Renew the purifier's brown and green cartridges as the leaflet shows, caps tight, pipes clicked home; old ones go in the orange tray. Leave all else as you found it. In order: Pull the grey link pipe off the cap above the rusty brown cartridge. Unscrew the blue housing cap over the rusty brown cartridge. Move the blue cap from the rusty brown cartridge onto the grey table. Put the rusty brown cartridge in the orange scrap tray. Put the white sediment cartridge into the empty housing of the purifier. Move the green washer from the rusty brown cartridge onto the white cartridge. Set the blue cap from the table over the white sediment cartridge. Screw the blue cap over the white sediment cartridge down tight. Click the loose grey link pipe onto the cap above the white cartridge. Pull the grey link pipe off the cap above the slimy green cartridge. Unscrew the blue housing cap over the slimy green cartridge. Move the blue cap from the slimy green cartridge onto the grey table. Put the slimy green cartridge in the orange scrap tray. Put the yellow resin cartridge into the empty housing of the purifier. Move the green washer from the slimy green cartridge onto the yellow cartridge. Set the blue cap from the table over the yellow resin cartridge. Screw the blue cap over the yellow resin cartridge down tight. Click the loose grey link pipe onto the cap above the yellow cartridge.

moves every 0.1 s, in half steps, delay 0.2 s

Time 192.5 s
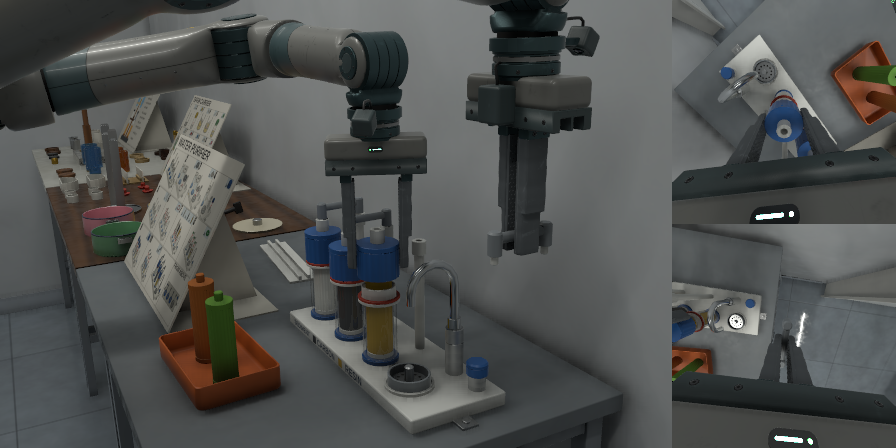C515 R544556420500600500543500410009e474480371 L511579472500600501400500506057e461506540

L496514500
hold
hold
hold
L498500502500544500500e502502496
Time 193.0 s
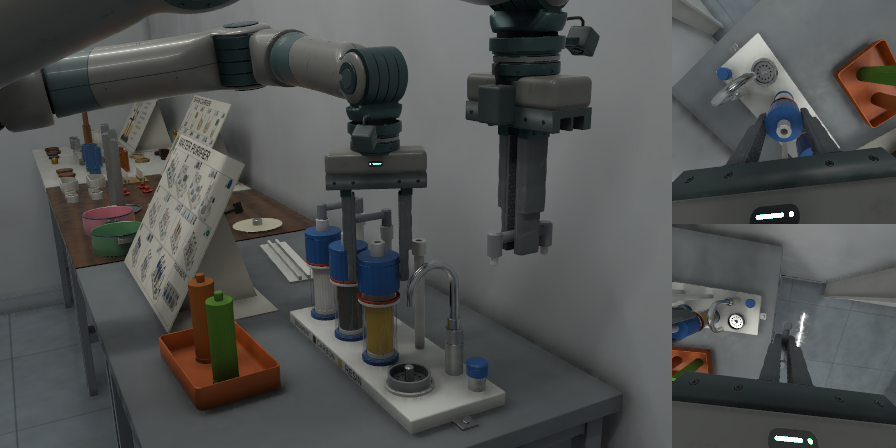C515 R544556420500600500543500410009e474480371 L511582472500600501400500506057e461508541

L498500502500586500500
L498500502500620500500
L498500502500630500500e502512498
L498500502500634500500
L498500502500634500500
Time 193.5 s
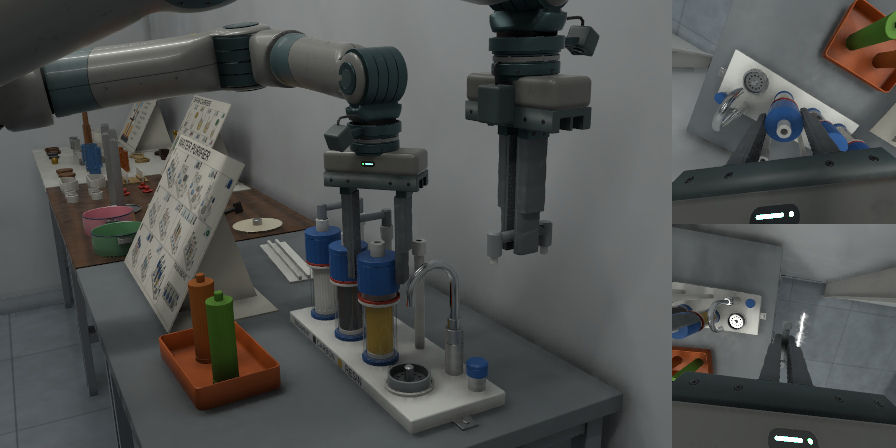C515 R544556420500600500543500410009e474480371 L511582472500600500420500559057e461509541

L498500502500634500500e502512498
L498500502500634500500
L498500502500636500500
L498500502500636500500e502514498
L498500502500636500500
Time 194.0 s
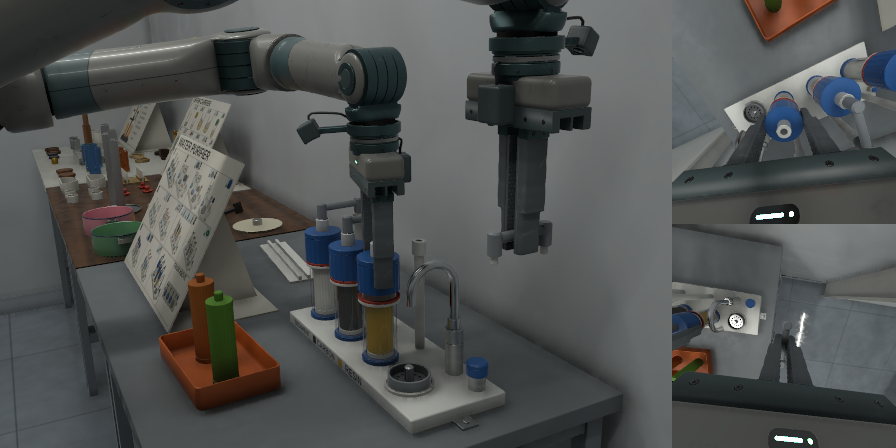C515 R544556420500600500543500410009e474480371 L511582472501600500505500600057e461511541

L498500500500634500500e502508496
L498500500500634500500
L498500500500634500500
L498500500500636500500e502510496
L498500500500636500500
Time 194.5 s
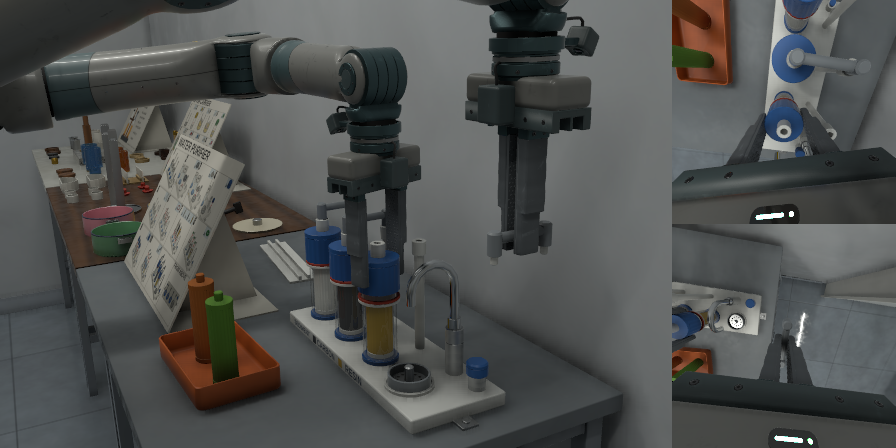C515 R544556420500600500543500410009e474480371 L511582472500600500586500551057e461512542

L498500500500636500500
L496500500500634500500e502510496
L496500500500634500500
L496500500500636500500e500504498
L496500500500636500500
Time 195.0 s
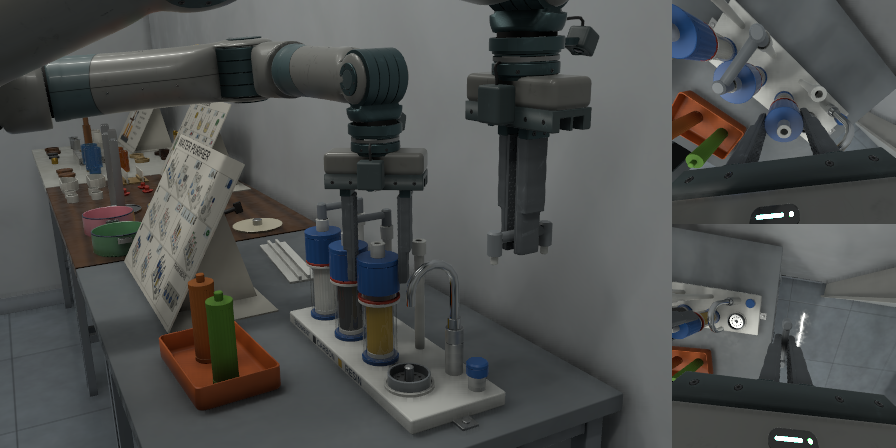C515 R544556420500600500543500410009e474480371 L511582472500600500590500457057e461513541

L496500500500636500500
L496500500500634500500e500508498
L496500500500634500500
L496500502500636500500
L496500502500628500510e502504496
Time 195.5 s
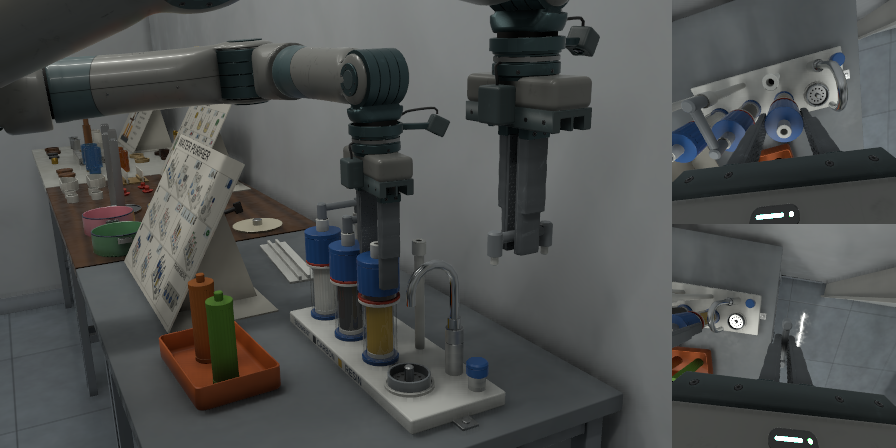C515 R544556420500600500543500410009e474480371 L511582472500600500514500401057e461514541

L496500502500592500508
hold
L498498500500518500500
L498498500500498500500
L498498500500458500500
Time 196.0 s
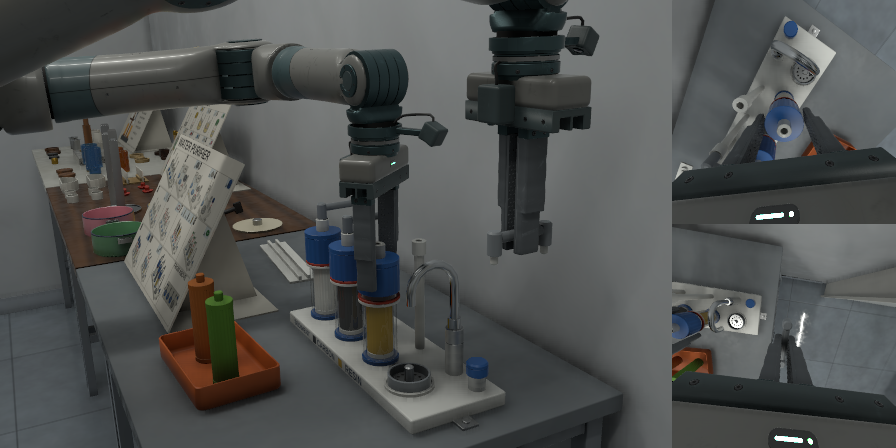C515 R544556420500600500543500410009e474480371 L511582472500600500455500411065e461514541

L498498500500414500500
L498498500500382500500e500500498
L498498500500370500500
L498498500500366500500
L498498500500366500500
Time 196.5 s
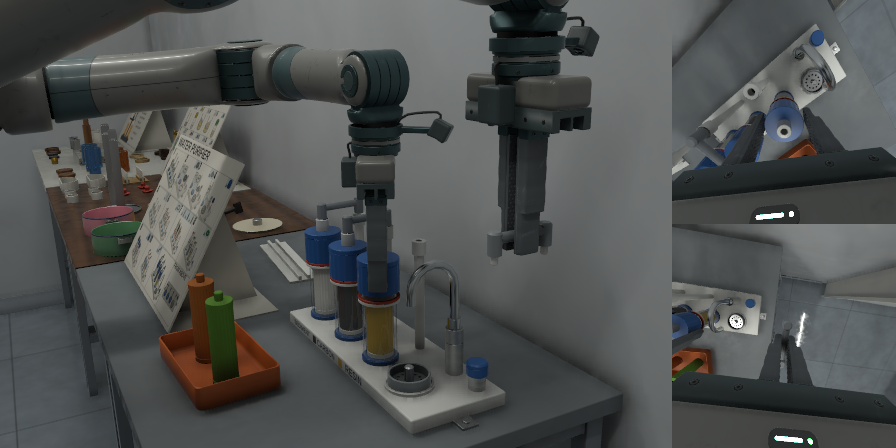C515 R544556420500600500543500410009e474480371 L511582472499600500511500401065e461514541

L498498502500366500500e502498496
L498498502500366500500
L498498502500364500500
L496498500502364500500e502494494
L496498500502364500500
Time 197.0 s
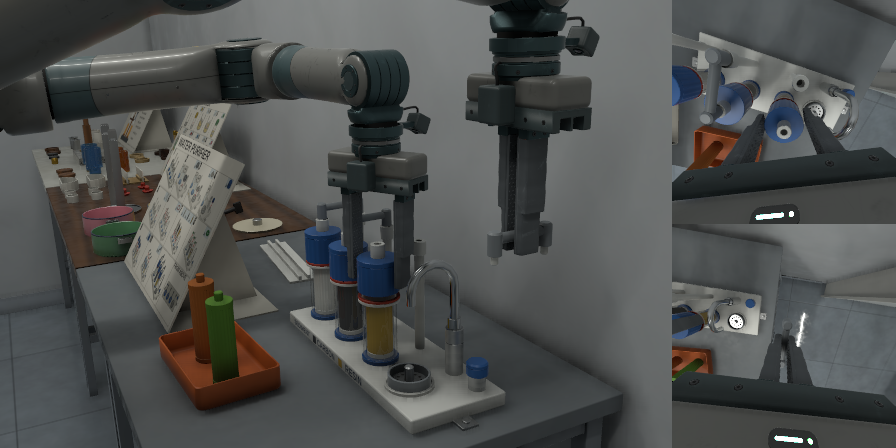C515 R544556420500600500543500410009e474480371 L511583472500600499589500454065e461514542

L498498500500366500500
L498498500500366500500
L498498500500366500500e502494494
L498498500500366500500
L498496500500364500500
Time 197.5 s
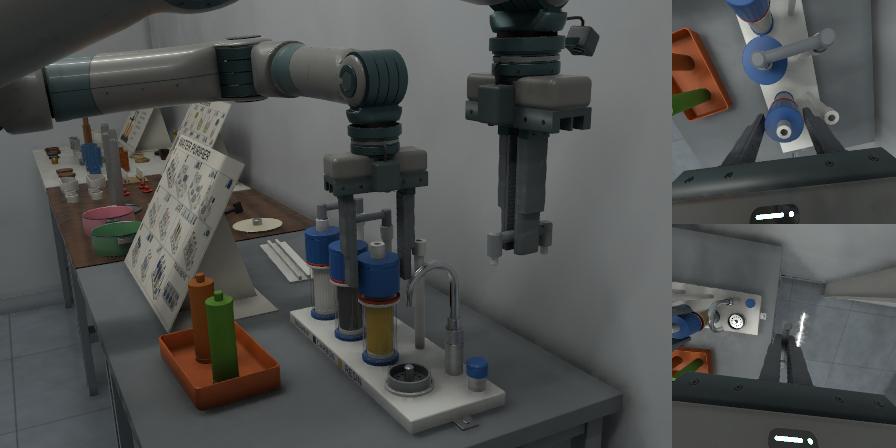C515 R544556420500600500543500410009e474480371 L511583472500600500587500549065e461513541

L496498502500364500500
L496498502500364500500e502498496
L498498502500366500500
L498498500500366500500e502494494
L498498500500366500500
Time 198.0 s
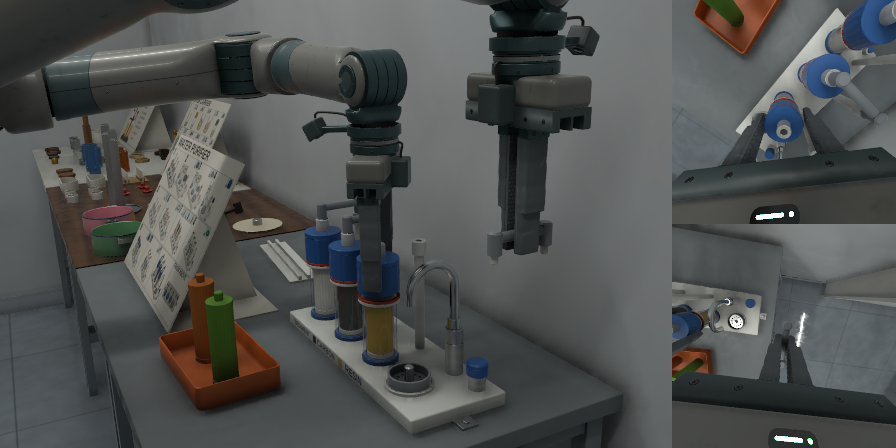C515 R544556420500600500543500410009e474480371 L511582472500600500507500600065e461511541

L498498500500366500500e500492496
L498498502500366500500
L498498502500364500500
L496498500500364500500e500494496
L496498500500372500500
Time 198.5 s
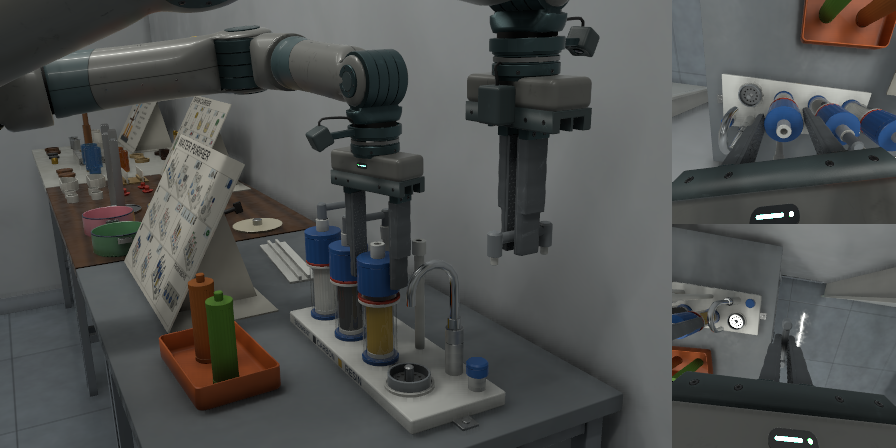C515 R544556420500600500543500410009e474480371 L511582472500600501421500561065e461509541

L498498500500410500500
L498498500500452500500
hold
hold
hold
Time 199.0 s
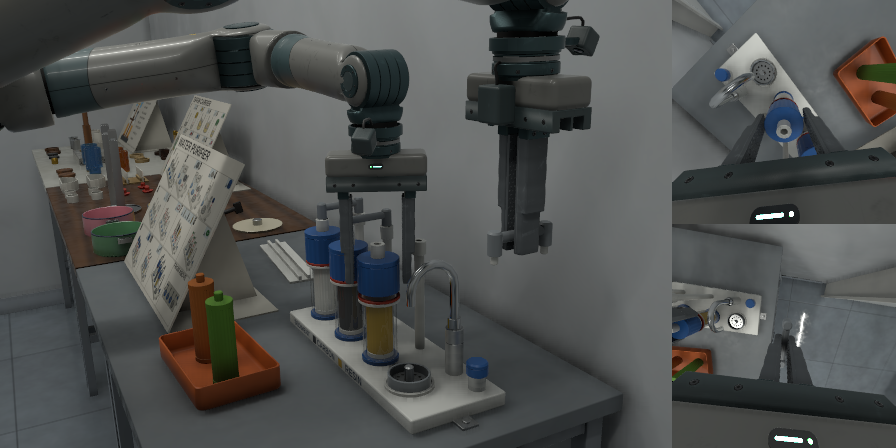C515 R544556420500600500543500410009e474480371 L511583472500600500400500506065e461508541

hold
L498498502500500498460
L498498502500500498460
L498498502500500500460
L498498502500500500490
L498498502500522500490
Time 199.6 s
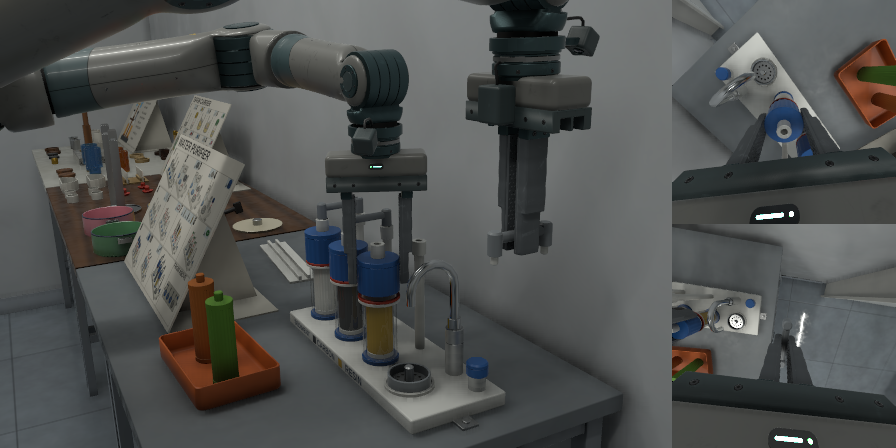C515 R544556420500600500543500410009e474480371 L511583472500600500400500506057e461508541

L498498502500564500490
L498498502500604500500e500508500
L498498502500626500500
L498498502500632500500
L498498502500634500500e500508500
L498498502498634500500
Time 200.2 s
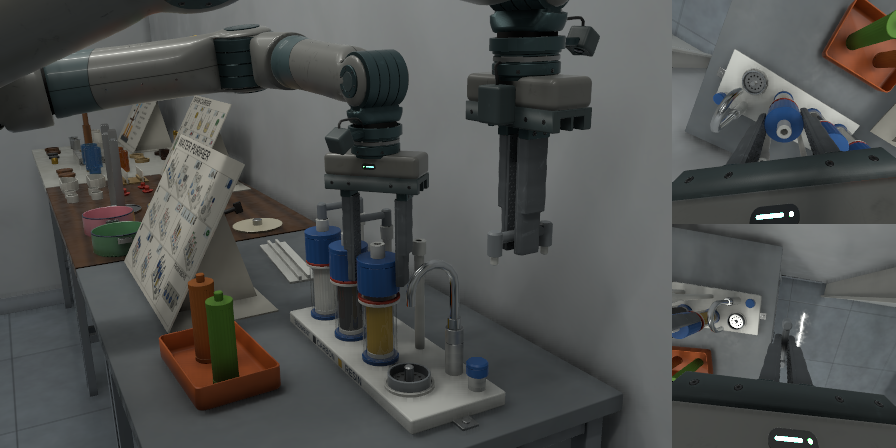C515 R544556420500600500543500410009e474480371 L511583472500600501420500560057e461510541

L498498500498634500500
L498498500498634500500
L498498500498634500500e502512498
L498498500498636500500
L498498500498636500500
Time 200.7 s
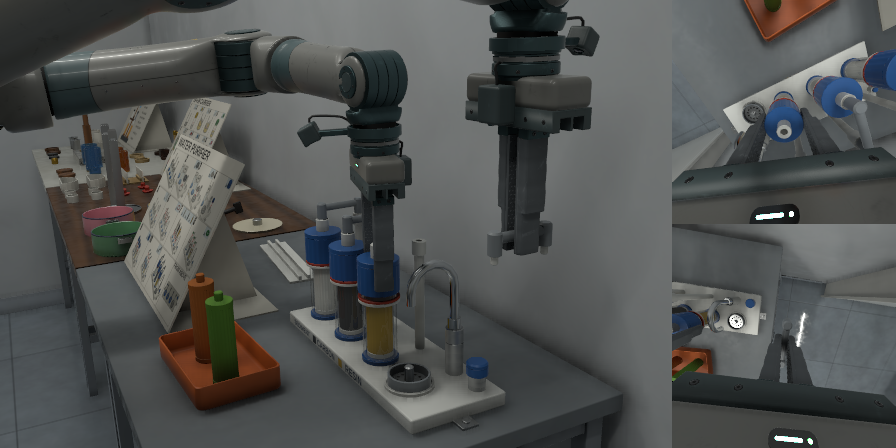C515 R544556420500600500543500410009e474480371 L511583472500600500505500600057e461511541

L498498502498636500500e502508498
L496498502498634500500
L496498502500634500500
L496498500500634502500
L496498500500636502500e502506494
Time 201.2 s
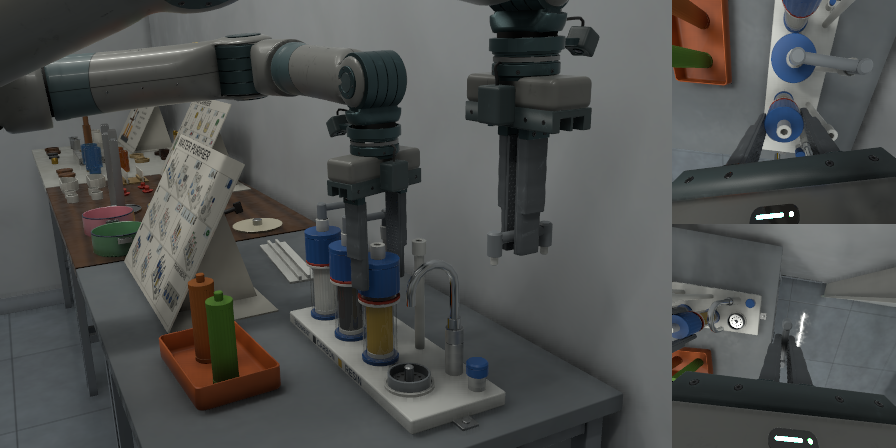C515 R544556420500600500543500410009e474480371 L511583472501600500586499551057e461513542

L496498500500636502500
L496498500500636502500
L496498502500634502500
L496498502500634500500e502504496
L496498502500634500500
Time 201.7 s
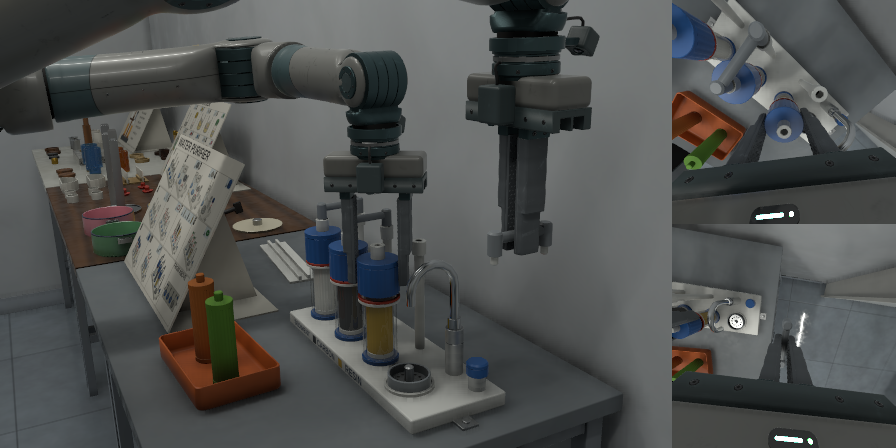C515 R544556420500600500543500410009e474480371 L511583472500600500590500457057e461514542

L496498502500634500500
L496498502500636500500
L496498502500636500500e503504492
L496498502500636500500
L496498502500610500510
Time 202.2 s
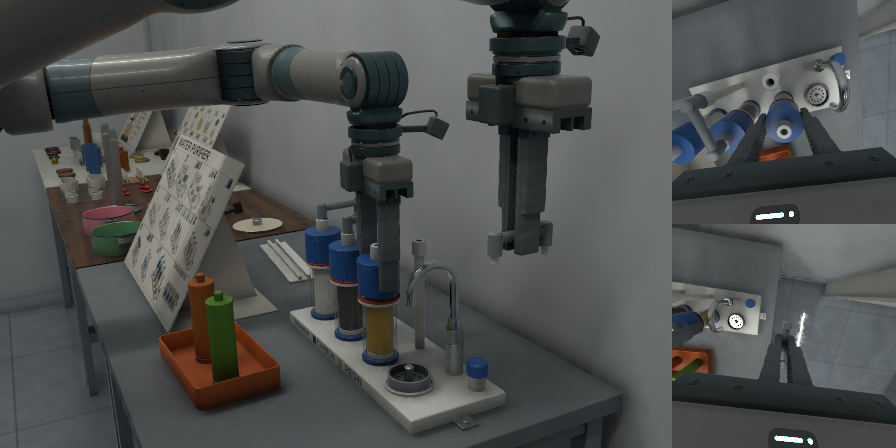C515 R544556420500600500543500410009e474480371 L511583472500600500514500401057e461515542

L496498502500570500508
hold
hold
L500498500500478500500
L498498500500434500500
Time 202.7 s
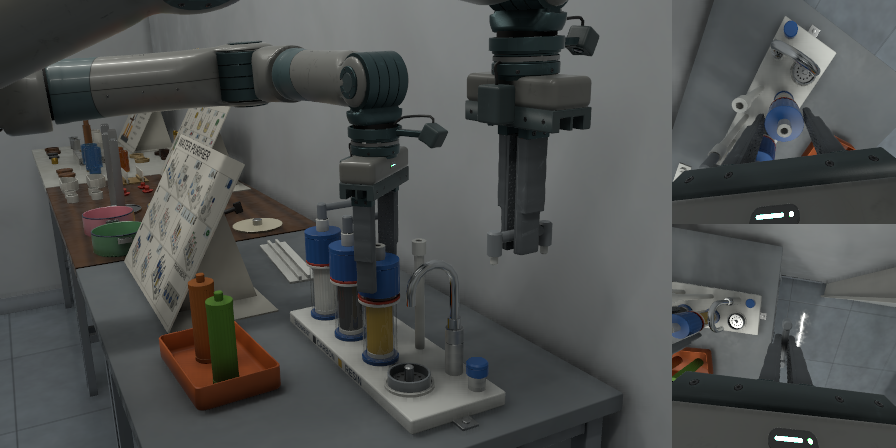C515 R544556420500600500543500410009e474480371 L511583472500600500455500411065e461515542

L498498500500396500500e502500496
L498498500500374500500
L498498500502368500500e500494496
L498500500502366500500
L498498500500366500500
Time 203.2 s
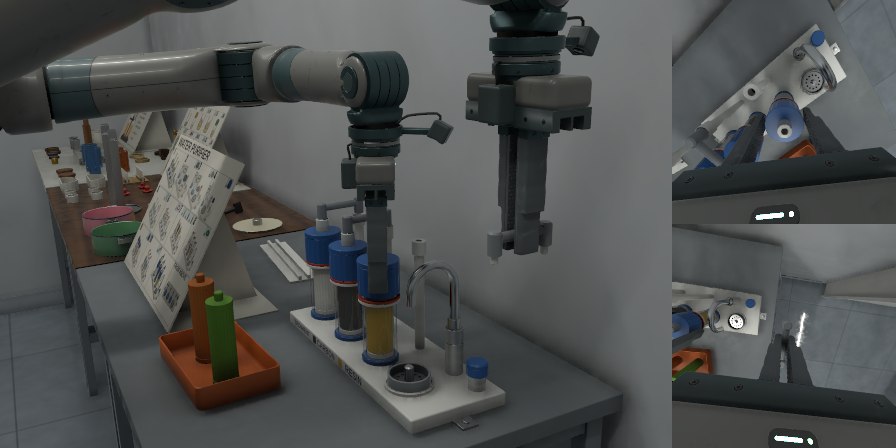C515 R544556420500600500543500410009e474480371 L511583472500600500512500401065e461515541

L498496500500366500500e500496498
L498496502500366500500
L498498502500364500500
L498498500500364500500
L498498500500364500500e500496498
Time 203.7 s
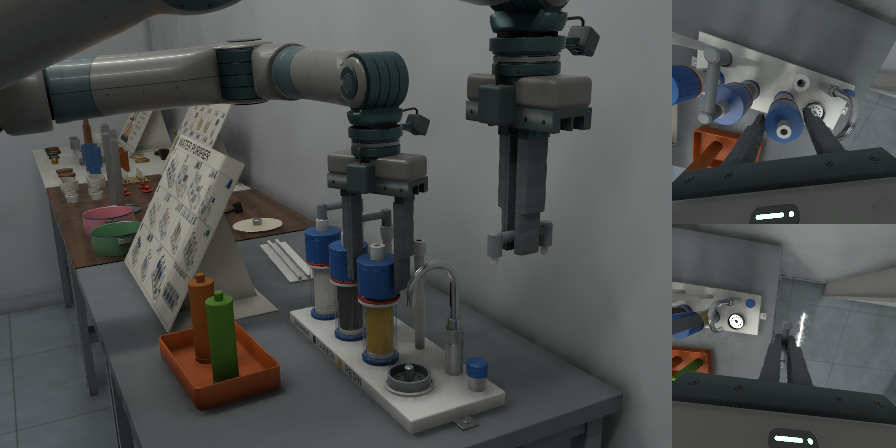C515 R544556420500600500543500410009e474480371 L511583472500600500589500455065e461514542

L496498500500366500500
L496498500500366500500
L496498500500366500500e500496498
L498498502500366500500
L498498502500366500500
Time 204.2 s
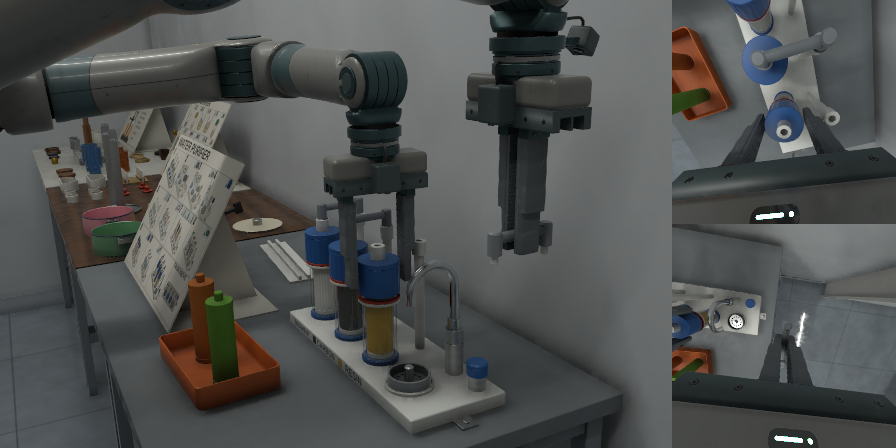C515 R544556420500600500543500410009e474480371 L511583472500600500587500549065e461513542

L498498500500366502500e500498496
L498498500500364500500
L498498500500364500500
L498498500500366500500e502496494
L496498502500366500500
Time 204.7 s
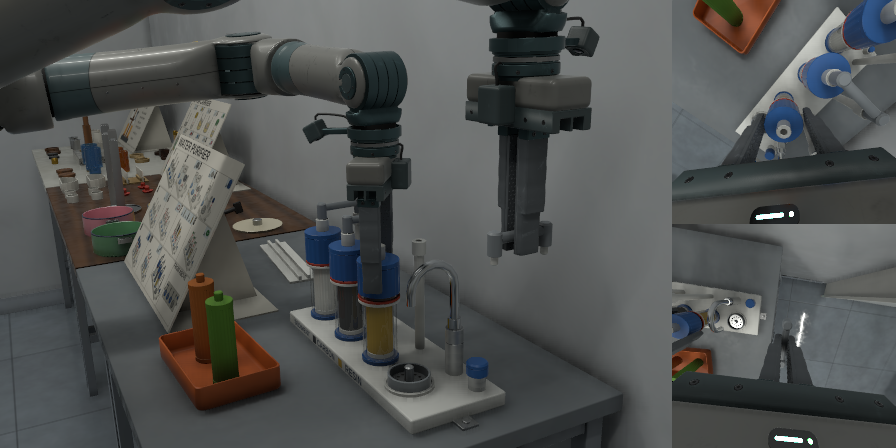C515 R544556420500600500543500410009e474480371 L511583472500600500507500600065e461511541

L498498502500366500500
L498498500500366500500e500492496
L498498500500366500500
L498496500500364500500
L496498500500388500500
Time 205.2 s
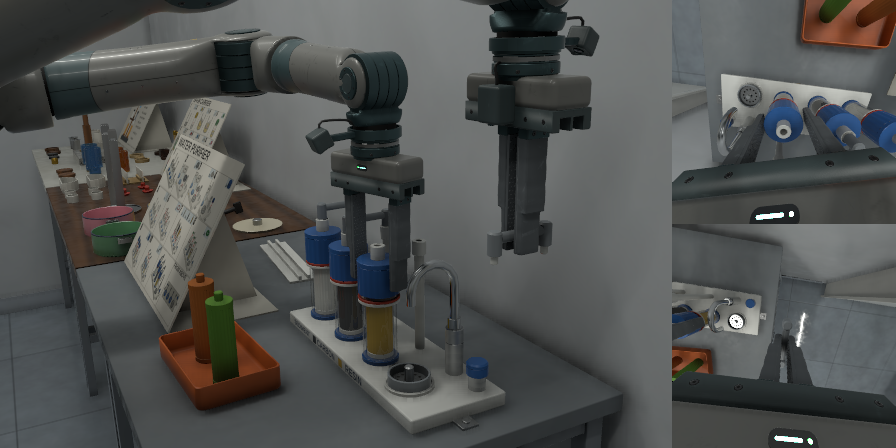C515 R544556420500600500543500410009e474480371 L511583472500600501421500561065e461509541

L498498500500430498500
hold
L498498502
hold
hold
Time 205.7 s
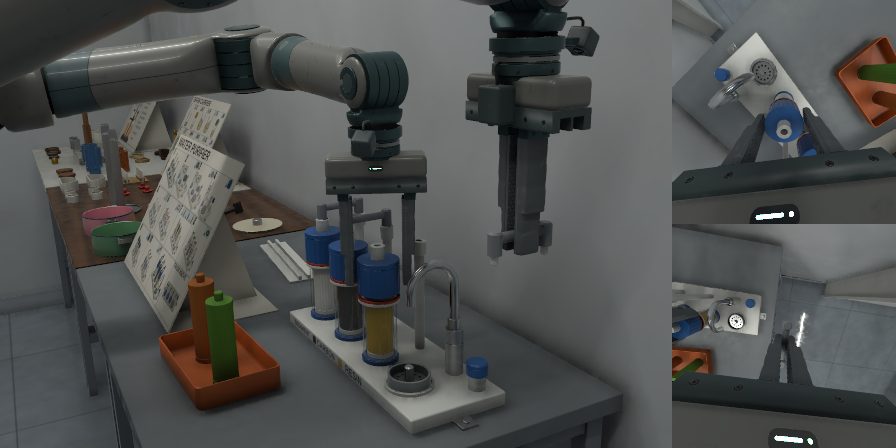C515 R544556420500600500543500410009e474480371 L511583472500600501400500506065e461509541

L496498500500500500460
L496498500500500500460
L496498500500500500460
L498498500500500500490
L498498500500508500490
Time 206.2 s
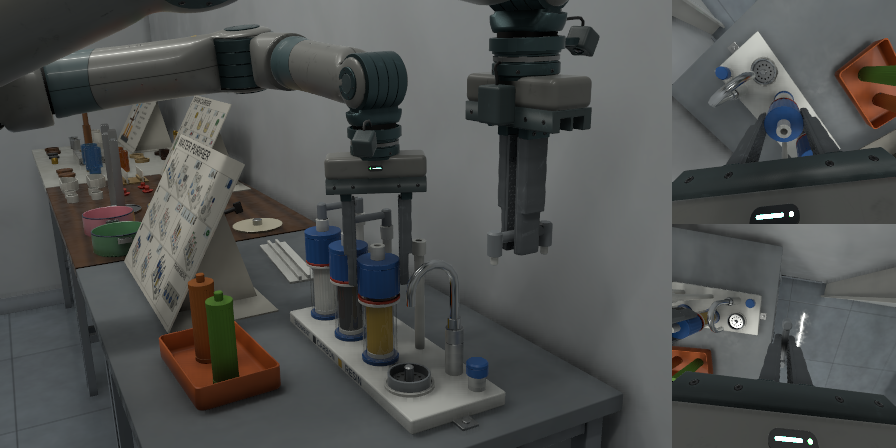C515 R544556420500600500543500410009e474480371 L511583472500600501400500505057e461509541

L498498500500544500490e500502498
L498498500500586500500
L496498500500616500500
L496498500500630500500e502510498
L496498500500634500500
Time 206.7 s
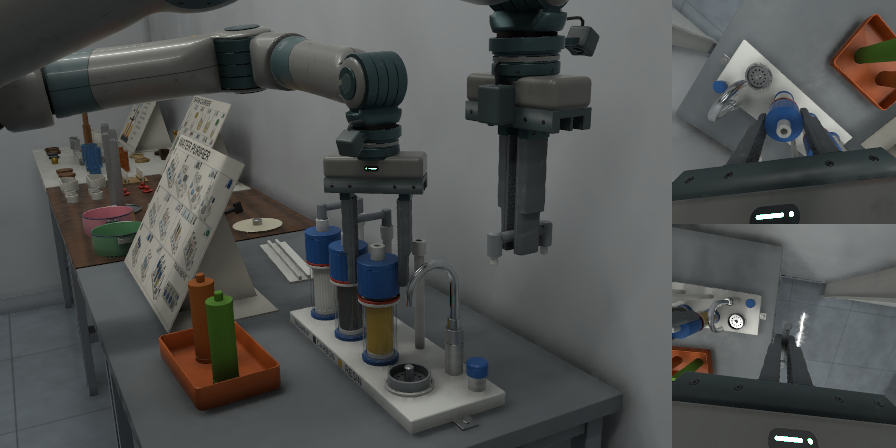C515 R544556420500600500543500410009e474480371 L511583472501600501410500543057e461510541

L496498500500636502500
L496498500500634502500e502512496
L496498500500634500500
L496498500500634500500
L496498500500636500500e504510494
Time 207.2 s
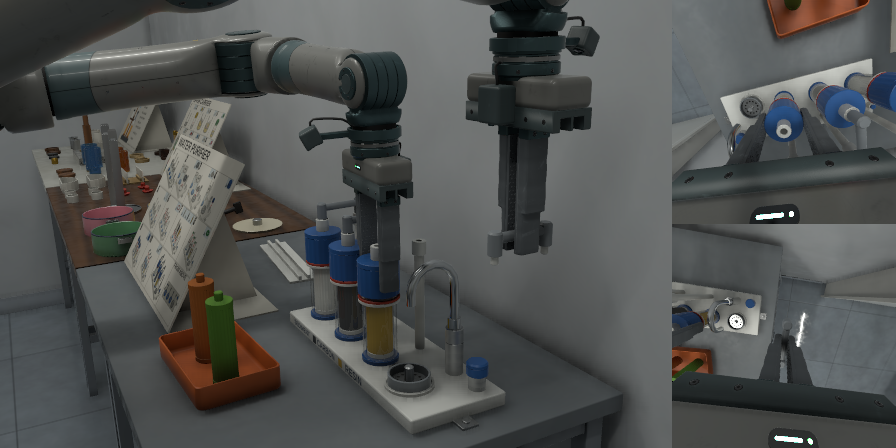C515 R544556420500600500543500410009e474480371 L511583472501600500485500599057e461511541

L496498502500636500500
L496498502500636500500
L496498502500636500500e502506496
L496498502500634500500
L496498502500634500500
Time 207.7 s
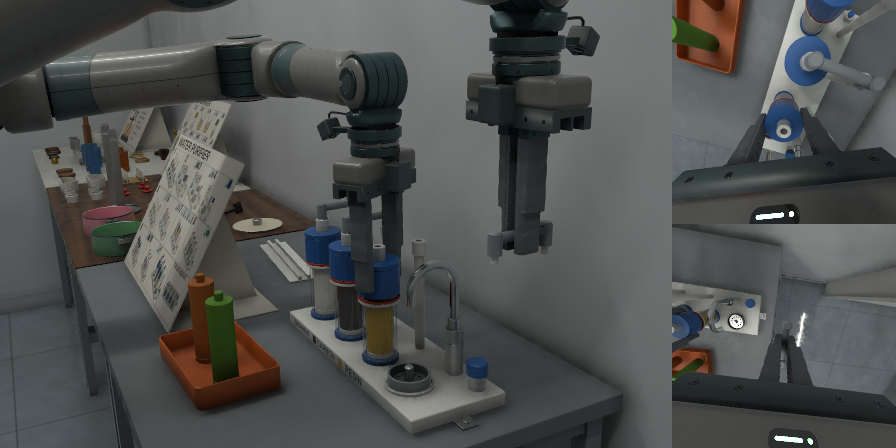C515 R544556420500600500543500410009e474480371 L511583472500600499575500567057e461513542

L496498502500634500500
L496498502500636500500e502510496
L496498502500636500500
L498498502500636500500e502502494
L498498502500634500500
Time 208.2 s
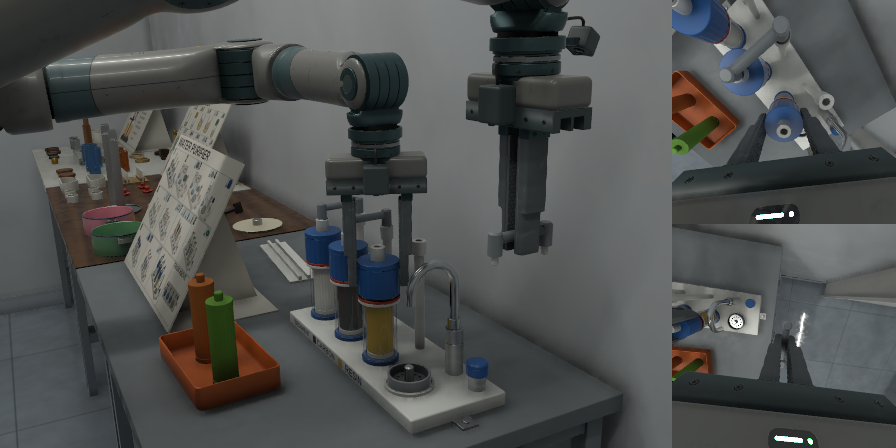C515 R544556420500600500543500410009e474480371 L511583472500600500597500474057e461514541

L498498502500634500500
L498498502500634500500
L498498502500636500500e500506498
L498498502500636500500
L498498502500636500500
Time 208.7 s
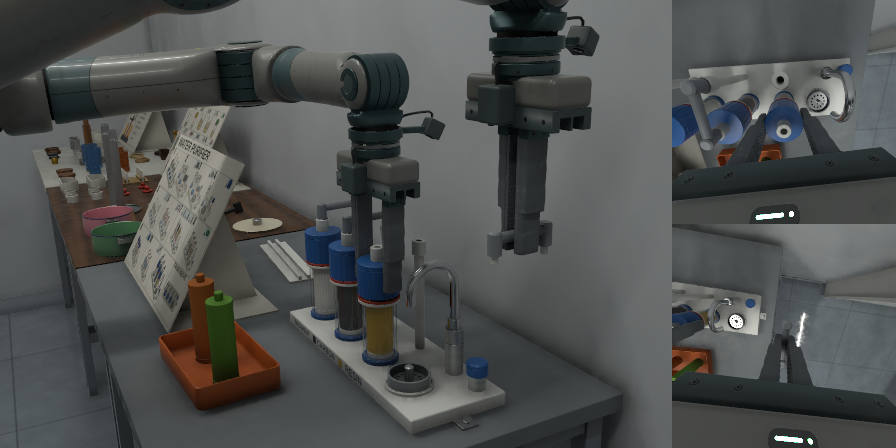C515 R544556420500600500543500410009e474480371 L511584472499600500532500405057e461515541

L498498502500628500510e500504498
L498498502500592500508
L498498500498542500500
L498498500498474500500
L498498500500418500500
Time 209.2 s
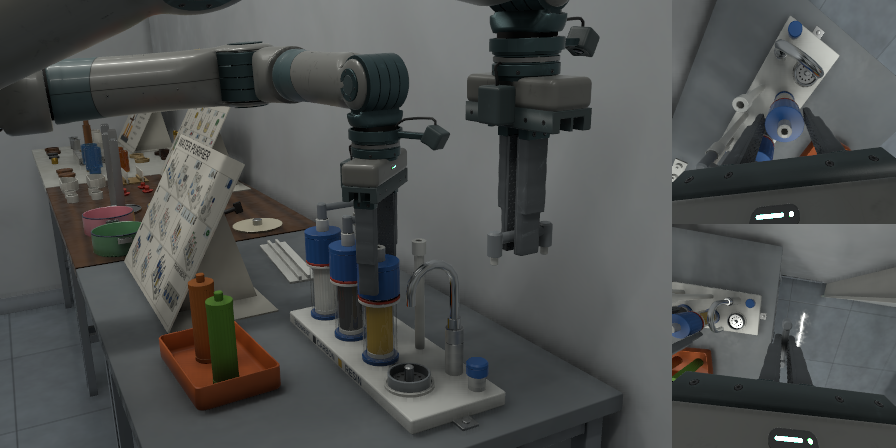C515 R544556420500600500543500410009e474480371 L511584472500600501457500410065e461515541

L496500500500384500500e502498496
L496500500500370500500
L498498500500366500500
L498498502500364500500
L498498502500364500500e502498496
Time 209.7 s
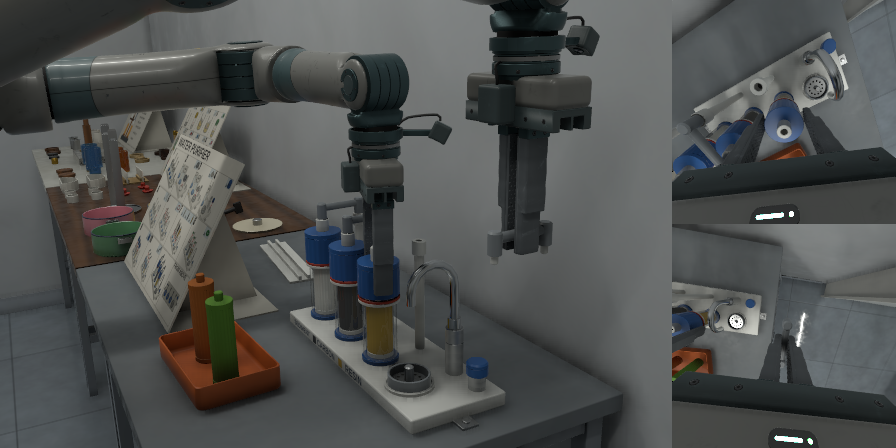C515 R544556420500600500543500410009e474480371 L511584472499600500530500405065e461515541

L498498500500366500500
L498498500500366500500
L496498500500366500500e502498496
L498498502500364500500
L498498502500364500500
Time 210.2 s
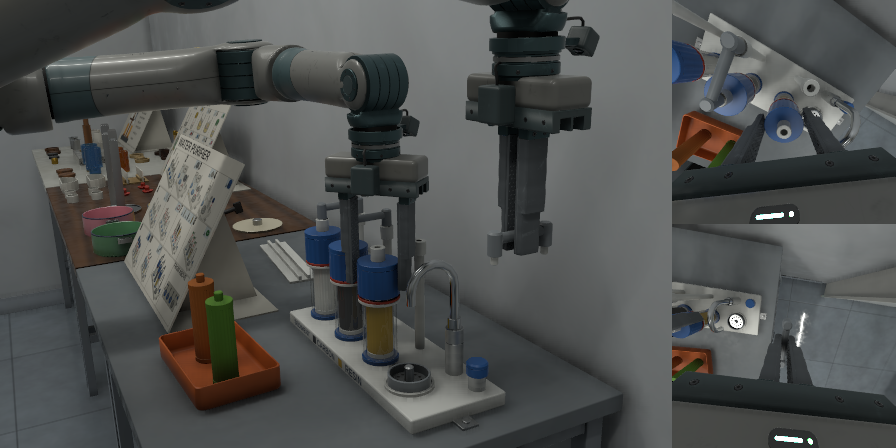C515 R544556420500600500543500410009e474480371 L511584472500600499596500472065e461514542

L498498500500364500500e502494494
L498498500500366500500
L498496500500366500500
L496496500500366502500
L496498500500366502500e502498494
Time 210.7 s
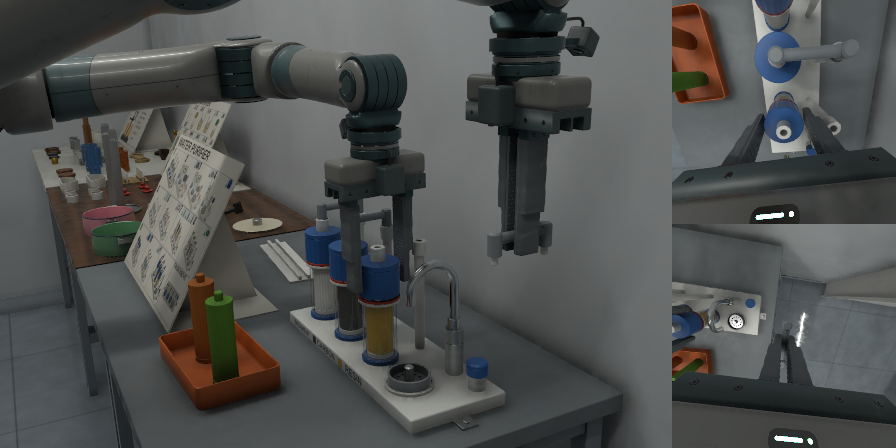C515 R544556420500600500543500410009e474480371 L511584472501600500576500565065e461513542

L496498500500364500500
L498498502500364500500
L498498502500364500500e502494494
L498498502500366500500
L498498500500366500500
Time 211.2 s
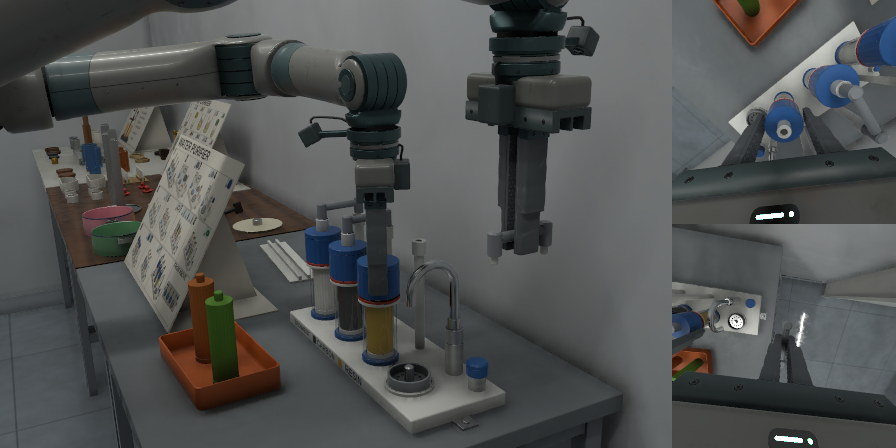C515 R544556420500600500543500410009e474480371 L511584472500600500487500599065e461512541

L498498500500366500500e502496494
L498498500500364500500
L498498500500364500500
L498498500500372500500e502498494
L498498500500410500500
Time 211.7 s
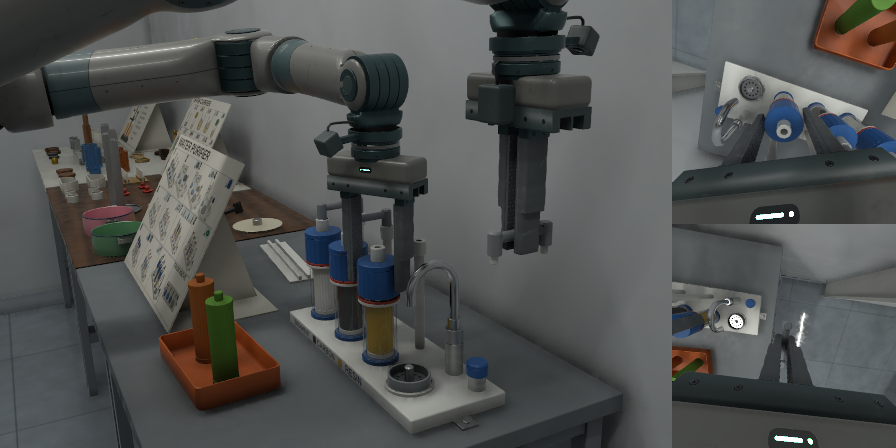C515 R544556420500600500543500410009e474480371 L511584472500600501410500544065e461510541

L498498502500452498500
L496498500
hold
hold
hold
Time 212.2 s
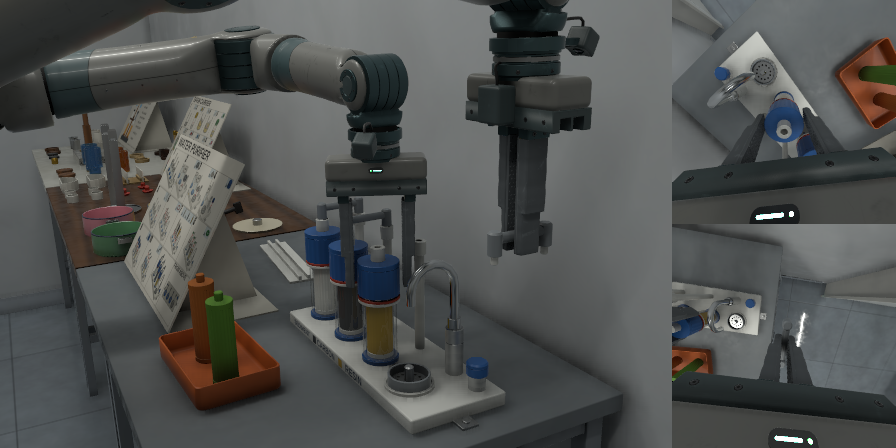C515 R544556420500600500543500410009e474480371 L511584472500600501400500506065e461510541

L498498502500500500460
L498498502500500500460
L498498502500500500460
L498498502500500500490
L498498502500522500490
L498498502500562500490
L498498502500598500500e500508500
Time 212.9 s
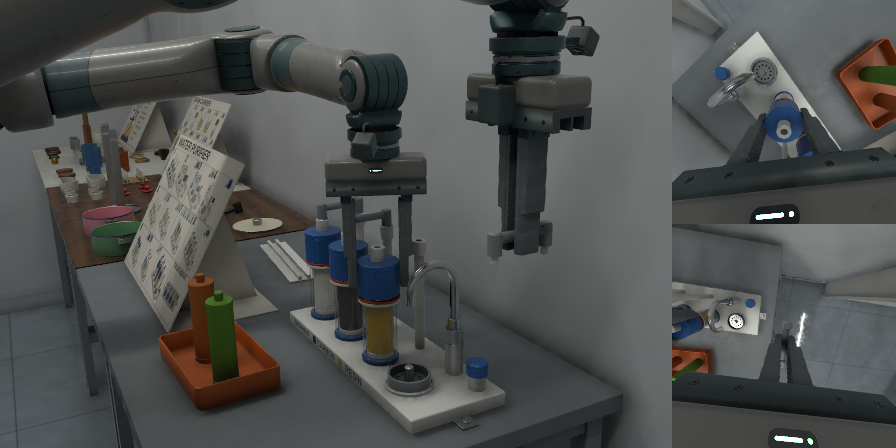C515 R544556420500600500543500410009e474480371 L511584472500600501400500506057e461510541

L498498502500620500500
L498498502500626500500
L498498502500628500500e504508494
L498498502500628500500
L498498502500630500500
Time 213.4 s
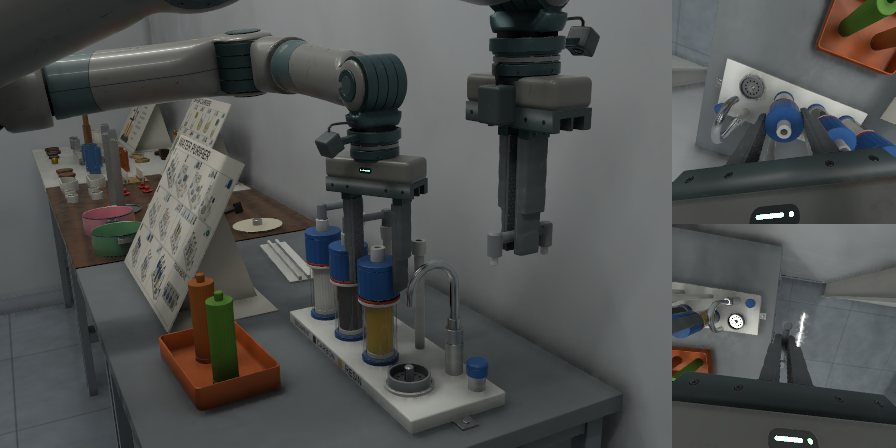C515 R544556420500600500543500410009e474480371 L511584472501600500430500572057e461511541

L498498502500630500500
L498498502500630500500e504508494
L498498502500628500500
L496498502500628500500
L496498502500628500500
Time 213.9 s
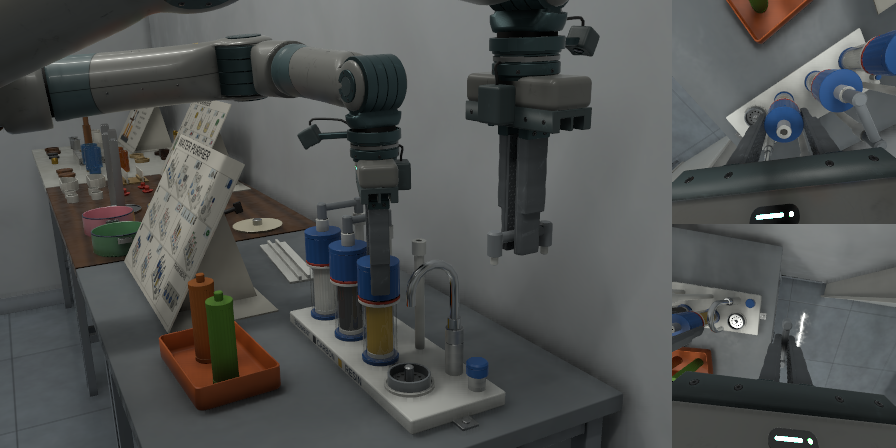C515 R544556420500600500543500410009e474480371 L511584472501600500517500599057e461512542

L496498502500630500500e502506496
L496498502500630500500
L498498502500630500500
L498498502500628500500e503506492
L498498502500628500500
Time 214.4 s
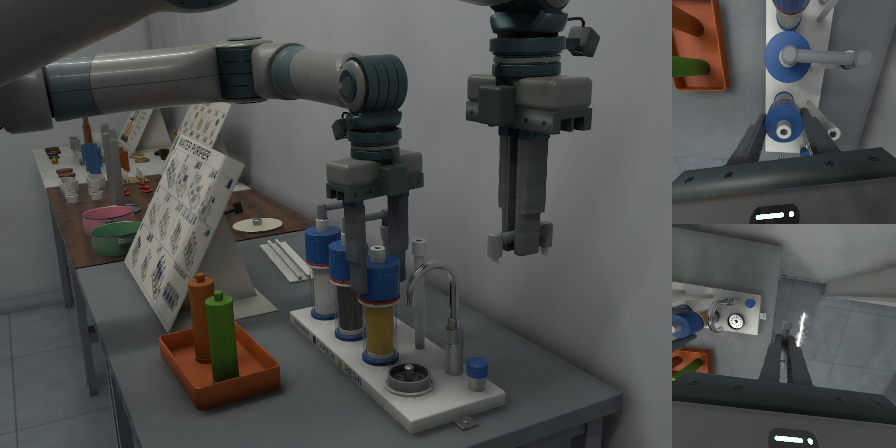C515 R544556420500600500543500410009e474480371 L511584472500600500590500544057e461514542

L498498502500628500500
L498498502500630500500e503506492
L496498502500620500500
L496498502500600500500
L496498502500582500500
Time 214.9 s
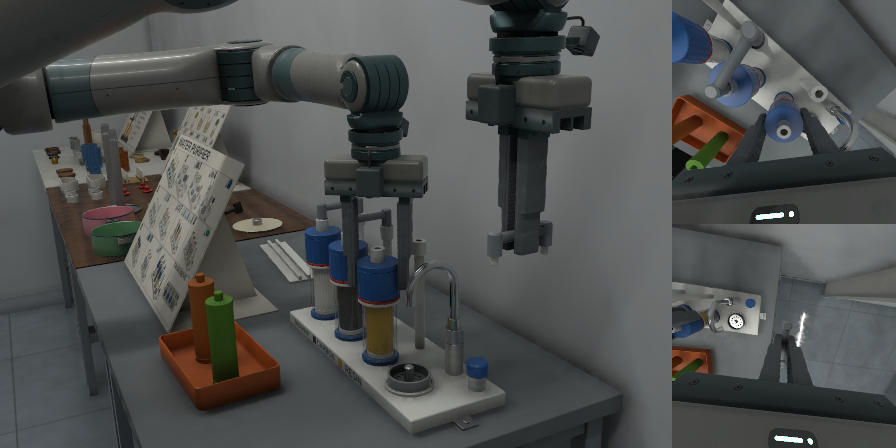C515 R544556420500600500543500410009e474480371 L511584472500600500589500454057e461515541

L496498502500572500500
L496498502500570500500
L498498502500568500500e502498494
L498498502500568500500
L498498502500568500500
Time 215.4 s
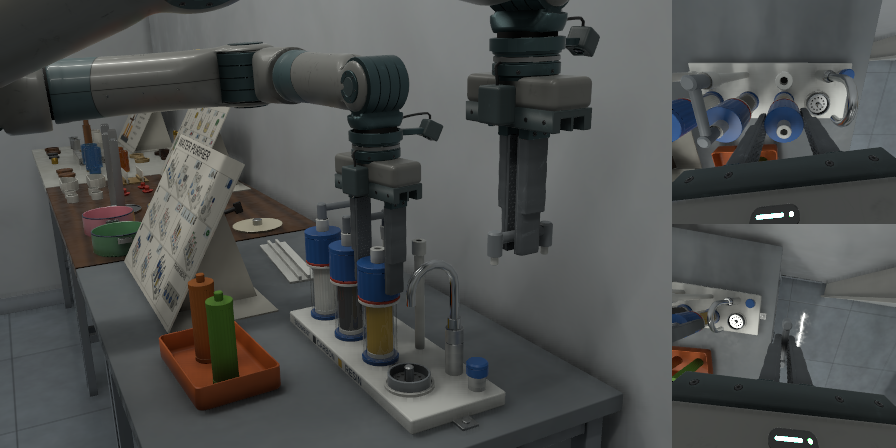C515 R544556420500600500543500410009e474480371 L511584472500600500547500412057e461515541

L498498502500558500500
hold
L496496502500520500500
hold
L494496500
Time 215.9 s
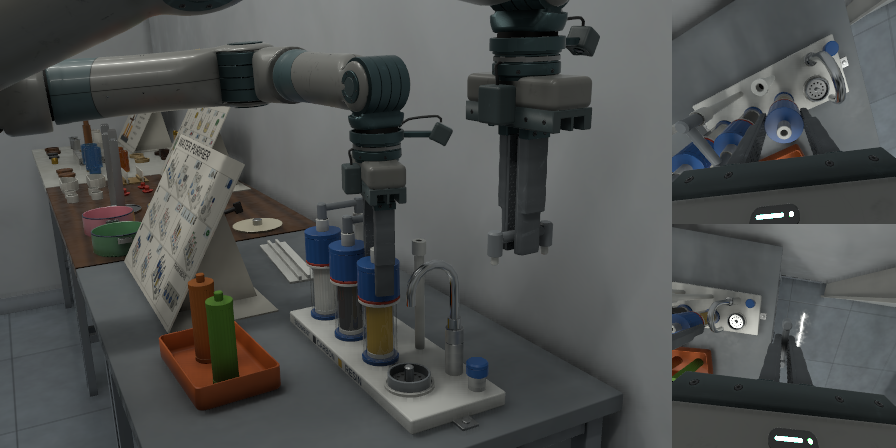C515 R544556420500600500543500410009e474480371 L511584472500600500511500401057e461515541

hold
L496498502500500500500
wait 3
L496498502500500500510
L496498502500500500508
hold
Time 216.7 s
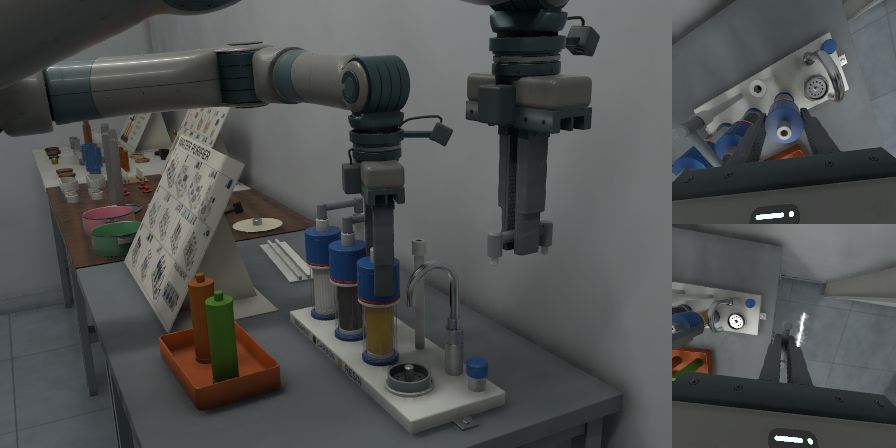C515 R544556420500600500543500410009e474480371 L511584472500600500510500401067e461515541

L498490500
L496480498500504500500
L496460498
L496442500
L498426500
